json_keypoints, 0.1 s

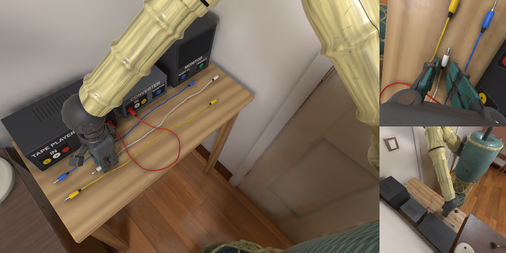R 664 94 22, -1 2 -100, 100 7 0, 26. Camera 326 152 679, 34 -42 -84, -68 -73 9
{"arm": {"points": [664.7, 91.8, 142.0, 640.9, 92.7, 22.1, 687.1, 95.9, 21.9]}}

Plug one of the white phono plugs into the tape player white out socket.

{"arm": {"points": [664.6, 92.1, 136.8, 641.1, 92.5, 16.9, 687.3, 95.8, 16.8]}}
